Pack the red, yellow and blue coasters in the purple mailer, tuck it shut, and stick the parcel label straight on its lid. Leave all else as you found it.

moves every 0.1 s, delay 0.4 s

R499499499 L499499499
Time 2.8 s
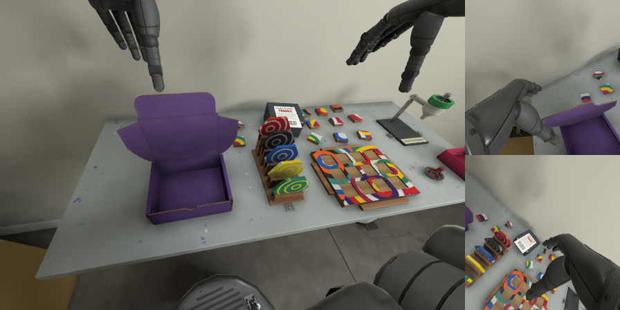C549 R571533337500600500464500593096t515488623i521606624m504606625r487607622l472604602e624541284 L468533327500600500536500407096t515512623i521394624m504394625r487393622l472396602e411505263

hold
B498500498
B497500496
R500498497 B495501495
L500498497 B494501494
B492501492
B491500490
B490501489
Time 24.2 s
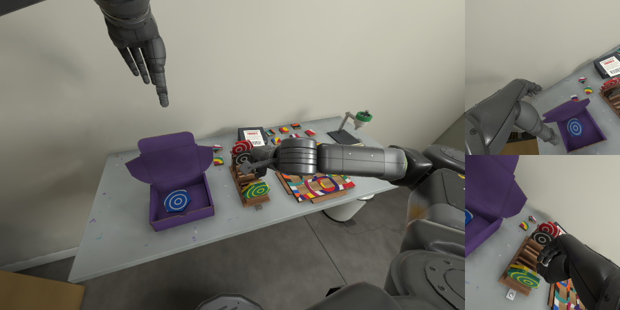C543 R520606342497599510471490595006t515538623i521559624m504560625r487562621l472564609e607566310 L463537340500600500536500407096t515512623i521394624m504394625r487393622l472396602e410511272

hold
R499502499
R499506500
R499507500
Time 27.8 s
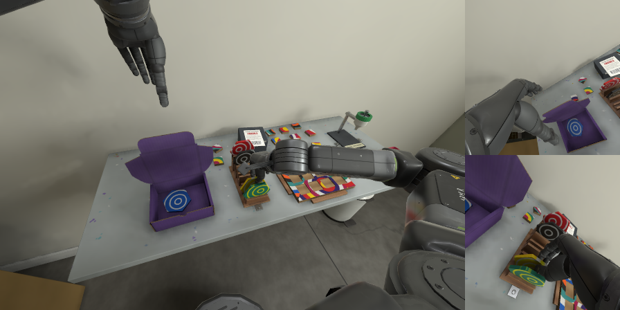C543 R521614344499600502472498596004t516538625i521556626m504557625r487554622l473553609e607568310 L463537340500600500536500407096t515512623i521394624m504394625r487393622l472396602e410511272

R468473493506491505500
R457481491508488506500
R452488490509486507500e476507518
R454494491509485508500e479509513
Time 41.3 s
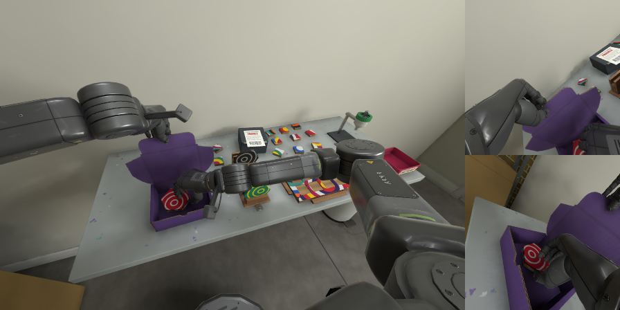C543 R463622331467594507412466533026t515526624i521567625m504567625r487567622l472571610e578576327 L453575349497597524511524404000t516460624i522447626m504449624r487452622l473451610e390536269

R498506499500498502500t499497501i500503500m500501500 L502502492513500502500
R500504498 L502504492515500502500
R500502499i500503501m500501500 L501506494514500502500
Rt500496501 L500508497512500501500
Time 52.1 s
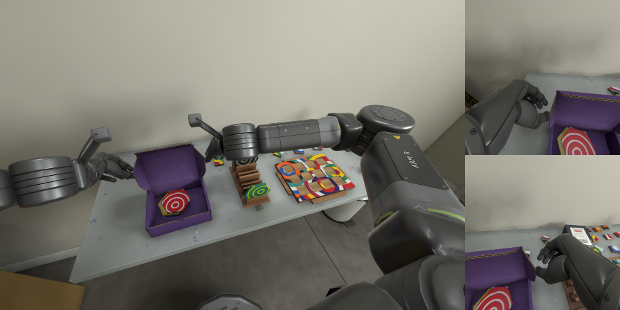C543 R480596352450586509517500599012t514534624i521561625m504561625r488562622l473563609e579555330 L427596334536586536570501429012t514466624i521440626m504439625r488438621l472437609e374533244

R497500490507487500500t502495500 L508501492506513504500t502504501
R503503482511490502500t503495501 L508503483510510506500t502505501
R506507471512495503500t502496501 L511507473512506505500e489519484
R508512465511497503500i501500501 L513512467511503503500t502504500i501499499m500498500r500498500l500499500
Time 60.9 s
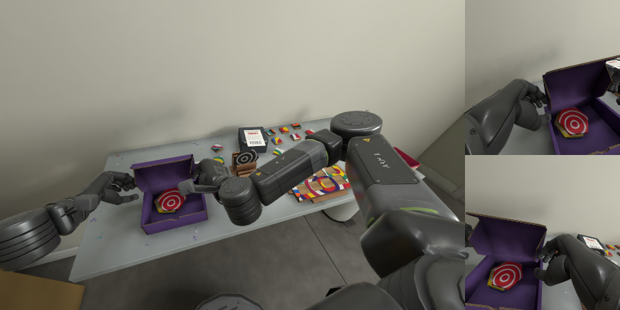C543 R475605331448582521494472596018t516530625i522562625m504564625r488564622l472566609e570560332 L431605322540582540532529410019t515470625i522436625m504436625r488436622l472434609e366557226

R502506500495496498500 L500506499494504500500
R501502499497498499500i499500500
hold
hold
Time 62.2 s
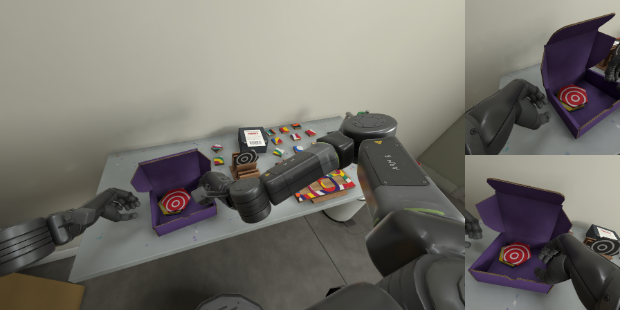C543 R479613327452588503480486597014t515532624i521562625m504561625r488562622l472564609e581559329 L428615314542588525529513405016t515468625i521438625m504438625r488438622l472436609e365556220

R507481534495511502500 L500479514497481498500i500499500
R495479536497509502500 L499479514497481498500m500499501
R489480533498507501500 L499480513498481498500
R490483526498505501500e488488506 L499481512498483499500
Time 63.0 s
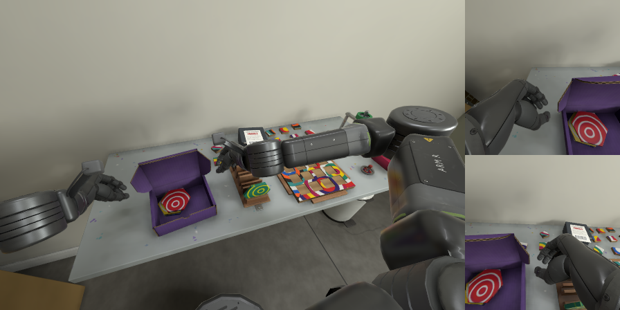C543 R490601347448585507507496600013t515533625i521561625m504561625r488561622l472564609e591551324 L424602322531587538571505430013t515467624i521439625m504439625r488439622l472437609e368551235

R500499499
L500499499
hold
hold
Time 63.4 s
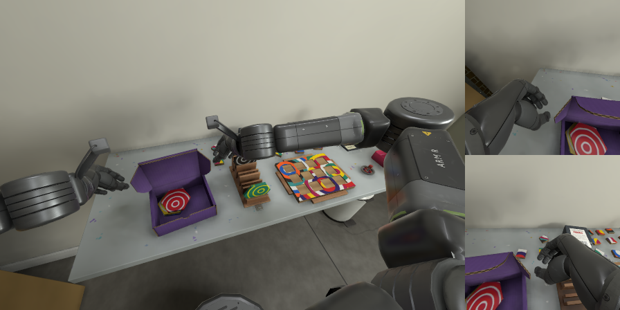C543 R488597353448585507510498599013t515533625i521561625m504561625r488561622l472564609e589548325 L424597325526588540580503441013t515467624i521439625m504439625r488439622l472437609e370548242

L500499499
L499499499
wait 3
R497500497 L505500500
R493500495501499500500 L509500501
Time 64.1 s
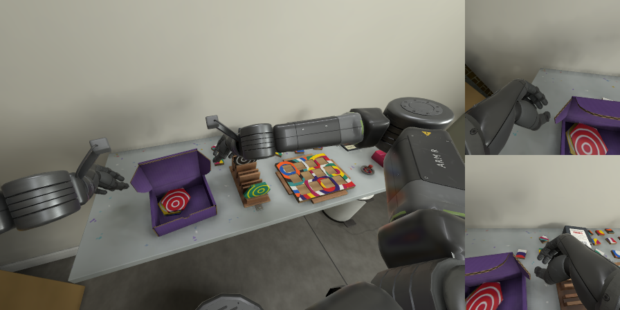C543 R488597353448585507510498599013t515533625i521561625m504561625r488561622l472564609e589548325 L423597325526588540580504440013t515467624i521439625m504439625r488439622l472437609e370548242

R488500491 L515500502
R486499489501498500500 L517499503500502500500
R485498489500494500500 L518498504499506500500
R486496491500491499500 L515496505499509501500e505494508
R488495494501490499500 L512495505500510501500t501500501
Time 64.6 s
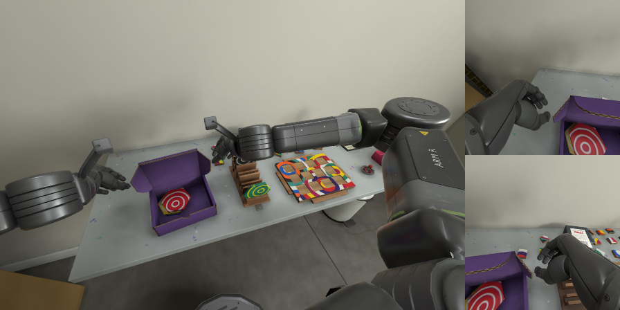C543 R486597352448585507510498599013t515533625i521561625m504561625r488561622l472564609e587549326 L425597325526588540580504440013t515467624i521439625m504439625r488439622l472437609e371548243

R491495495501490499500 L509495504500510501500
R492496496501489499500t502499500 L507497503500511501500
R493497496501488499500e500496499 L507498503500512502500
R496499495501491499500e501497499 L506499499500509501500
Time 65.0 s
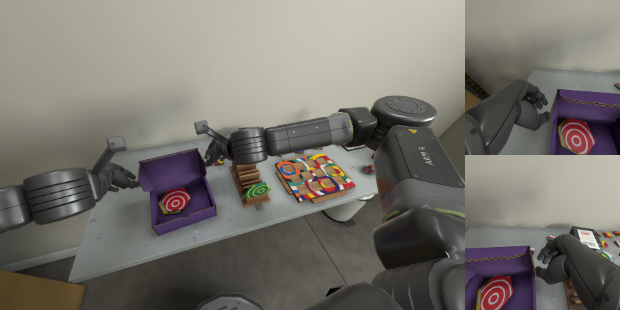C543 R481597348449586504503497600012t514533624i521561625m504561625r488561622l472564609e583549328 L432597327528588537576503435013t514467624i521439625m504439625r488439622l472437609e373547248

R500501492500496500500t502499500e502499499 L507501494
R502503488t502499500i501499500 L508502490
R503505486 L508505488i501503500
R502503489 L507503491i501504501
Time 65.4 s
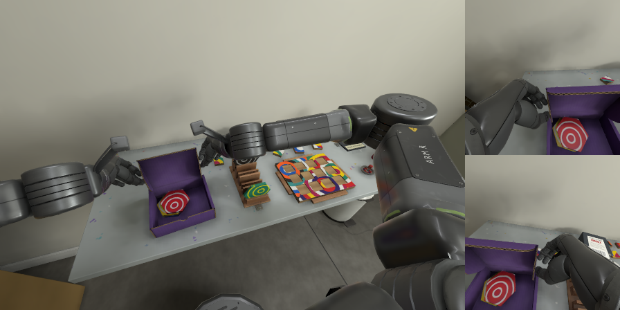C543 R477596347450587497487496599013t514533624i521561625m504561625r488561622l472564609e583547328 L435596329531589533565505424012t514467625i521439625m504439625r488439622l472437609e373546247

Rt501499501i501498500 Li501504500
hold
Li501504499
hold
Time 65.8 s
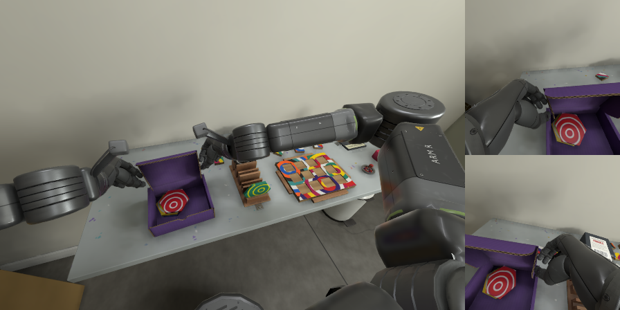C543 R479596343451587496484496599014t516532624i521562625m504561625r488561622l472564609e585547327 L437596325532589532563505422014t515467625i521437626m504439625r488439622l472437609e372547246

Rt500501500
Li500502499
hold
Li500501499
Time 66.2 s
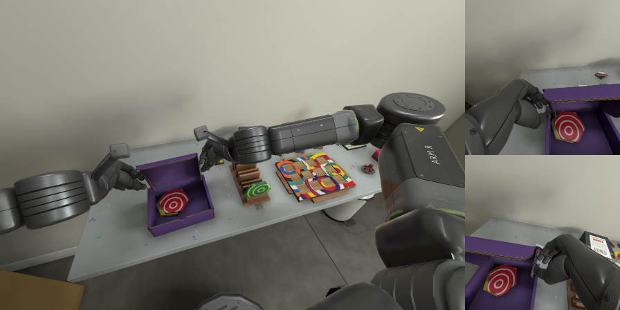C543 R479596343451587496484496599014t516532625i521561625m504561625r488561622l472564609e585547327 L437597325532589531563505422013t515467625i521439626m504439625r488439622l472437609e372547246

Rt500501499
R499500497499501500500 L501499499499500499500t500497499m500501500r500503500l500503500
R498499498499505500500 L498499501499499499500t500492498i500503499m500502499
R498499498500507500500 L496500501499497498500t501486496i500506499m500504499
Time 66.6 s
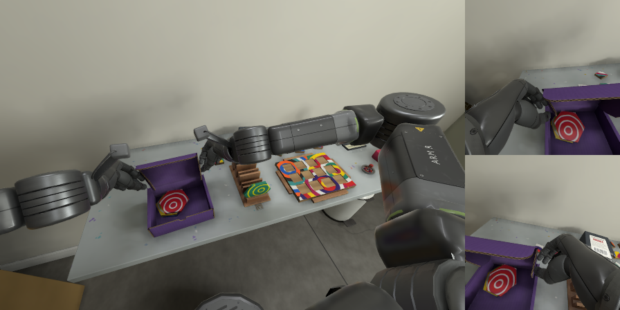C543 R479596343451587496484496599013t515532625i521561625m504561625r488561622l472564609e585547327 L437597325532589531562505422012t515467625i521441625m504439625r488439622l472437609e372547246

R499499498500505500500 L495500499499495498500t501483494i500508498m500505498
R500499498500505500500 L495499498500495499500t501489496m500503499
R501499498500509501500 L496497500502498501500t500500499i500501500m500499500r500499500l500498500
R501499499500509502500t501495501i500503500m500504500r500503500l500503500 L497497503503503502500t500512502i500495500m500494501r500495500l500495500e499496496
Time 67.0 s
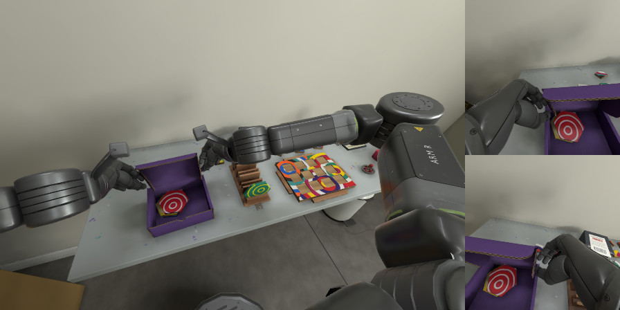C543 R479596342450587497487496599012t515533624i521561626m504561625r488561622l472564609e584547327 L437597325533589531563503422009t515464624i521441625m504440625r488441622l472439609e372546246

R500498501501503501500t501494501i500504500 L498497504503507502500t499517504i500491501m500491502r500493500l500493500
R499498502502498500500t501494501m500503500 L498497504502507502500t499516503i500490501m500493501r500494500
Rt502496500 Lt500513503i500494501
R500499500500499500500t502497500 Lt501509501i500498500
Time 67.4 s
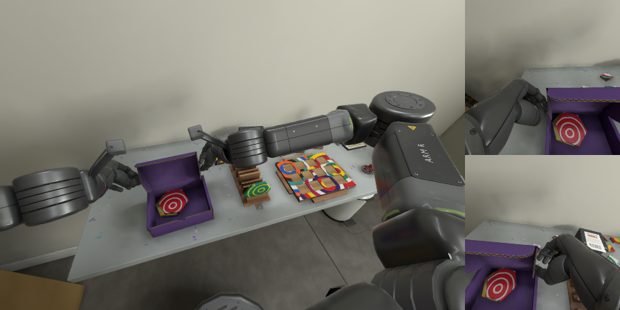C543 R479596342450587501496496600011t515534624i522560625m504561625r488561622l472564609e581547328 L435597325532589533567503426000t516454621i521444625m504444624r488441622l472440609e372547245

Lt502507501
Rt503499501
Lt503503500
hold
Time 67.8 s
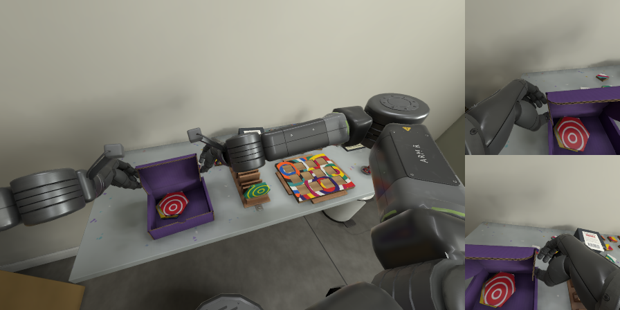C543 R478597344449586503497495600020t514529624i522564625m504564625r488564622l472567609e581548329 L433597327533589532561507421020t513470624i521435625m504435625r488434622l472433609e371547244

Rt503500500 Lt503501500
Rt503500500 Lt502500500
Lt502499500
Rt502500500 Lt502501500m500501500
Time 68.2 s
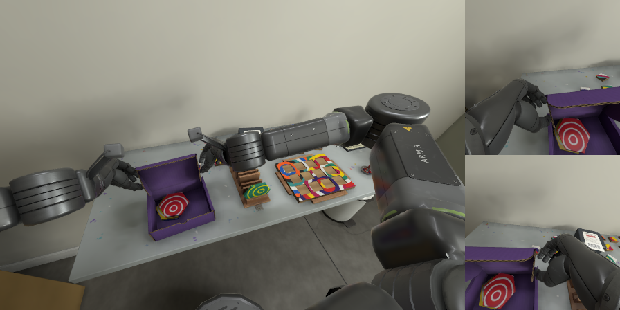C543 R478597344450586503497495600021t514528625i522564625m504564625r488564622l472567609e581548329 L433597327533589532561507421025t514475625i521434625m504435625r488434622l472433609e371547244

R500499498500497500500t502500500 L500499498500498500500t500496500i500503500m500502500r500502500l500502500
R499499498501493500500t502500500 L500500496500496500500t500495500
R497499498501492500500t502500500 L502500496500498500500r500502500
R495499498501492499500 L504499498499504500500i500502500m500502500
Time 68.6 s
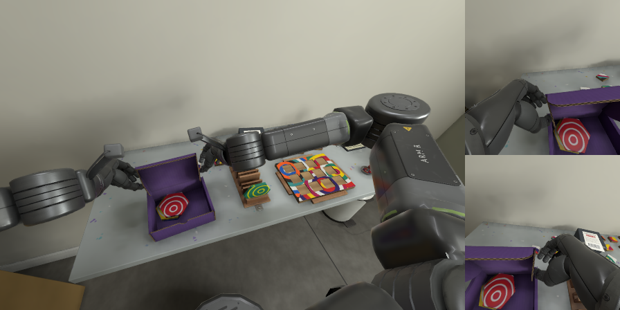C543 R478597344449586503497495600020t515529625i522564625m504564625r488564622l472567609e581548329 L433597327533589532561507421025t515475624i521434625m504435625r488434622l472433609e371547244

R496499496500495499500 L504499498499506500500t501494498i500504499m500503499
R498500494 L504500496m500503499r500507500l500506500
R501502489t501500500 L506502491t502494498i500505498
R503504484 L508504487
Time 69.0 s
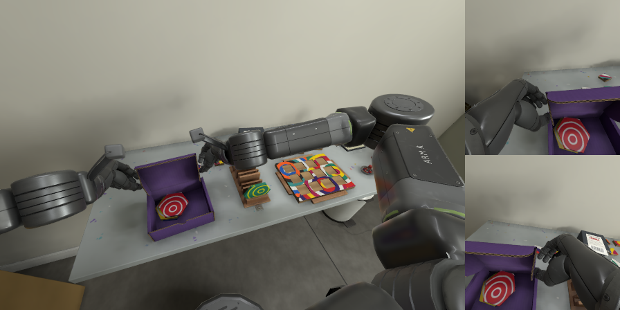C543 R477597343450586500490494599020t515529624i522564625m504564625r488564622l472567609e582548328 L433597326532589533563506423018t514469624i521437625m504437625r488436621l472434609e371547244

R503504485 L508505488t501499500i500504499
L506503493
Ri500499500
Rt502499501
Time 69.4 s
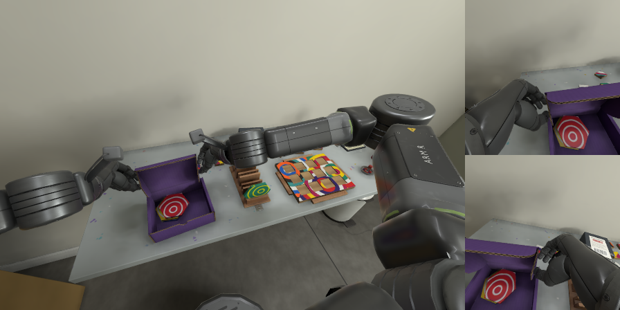C543 R477597342451587498486494599020t515530624i521564625m504564625r488564622l472567609e583548328 L434598325533589531559506420011t514465622i520438625m504440624r487441622l472439609e370547243

Lt501501500i501501500
Lt501503501
Li501500500m500499500
Lt501503501
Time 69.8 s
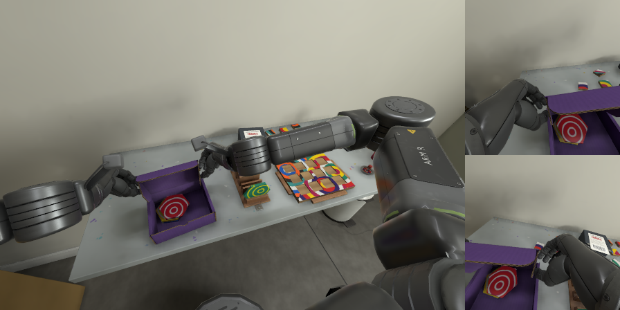C543 R478598339450587498486494599020t515530624i521565625m504564625r488564622l472567609e583549328 L435598322533589531559506420009t514464622i520439624m504440624r488443621l472440609e370548242

R499501496 L504502499500498500500t501503501
R500503493500498500500 L507502495499493499500
R501505490499497500500t502499500i501499500 L509504491499490498500t502502501
R503507487499496500500e502501498 L510506489
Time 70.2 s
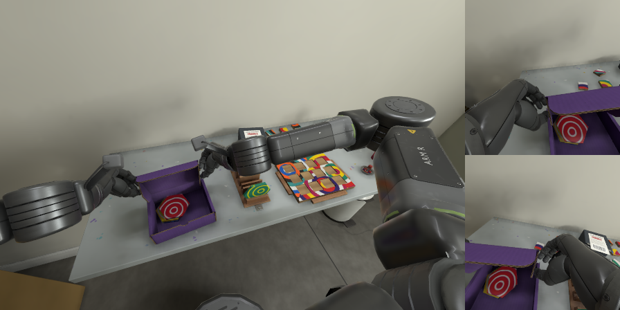C543 R478598339450587498486494599020t515529625i521564625m504564625r488564622l472567609e583549328 L435598322533589531559506420011t514465623i521439624m504440624r488443621l472440609e370548242

R504509485499496500500t502500499 L509509488499499499500
R504511485500495499500 L509511488498503499500
R504514487500494499500i500498500 L508513490497506499500t502502500
R504517490500493499500i500498500 L508515493497508499500
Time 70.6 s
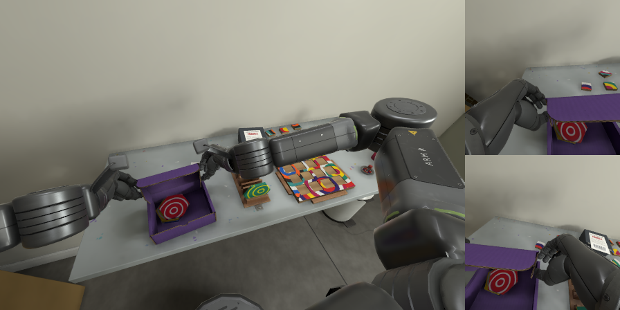C543 R479599337450587497484494599020t515529625i521565625m504564625r488564622l472567609e584550327 L437599320531589534567505426012t514466623i521439624m504439624r488443621l472440609e371548245

R504519493499492499500 L507518494497512500500i500500501r500499500
R503519495499491499500 L506518495499516501500t502502501i500499501m500498501r500497500l500497500
R501518497500490499500 L505517496501518502500t502502501i500497501m500497501r500493500l500494500
R500517498500491499500i501502501 L504517497501515501500t502502501m500497501r500492500l500493500
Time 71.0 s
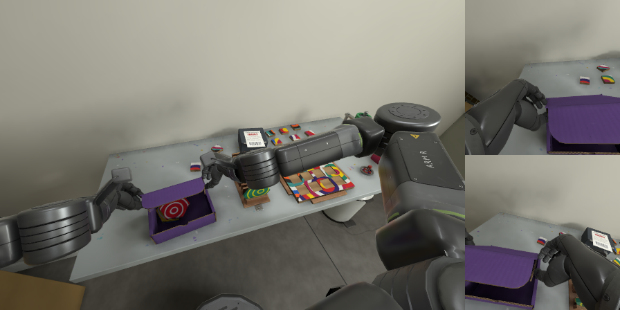C543 R482605332452587495477493597020t515529624i521563625m504564625r488564622l472567609e588553326 L439605315533590530564503423014t513468623i521439624m504439624r488443621l472440609e370551244

R500515499500492499500t502501501i501503501 L504515499500511501500i501496500m500498500
R500512499500494500500t500501501 L504513500500507500500t502502500
R499509498500496500500t499500500i502504501 L504510501500505500500t501501500
R498505498e498500502 Li502498501
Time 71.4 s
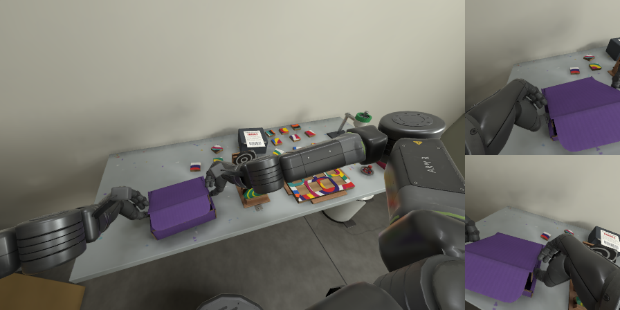C543 R484612331454588489465494594019t516529624i520561625m504564625r488564622l472567609e591556324 L440612313536591523546504411018t514470624i520437625m504436625r488437621l472435609e368554239

Rt499500500i502504501e497498502 Le500498504
Rt499500500i502505501
Li502498501
hold
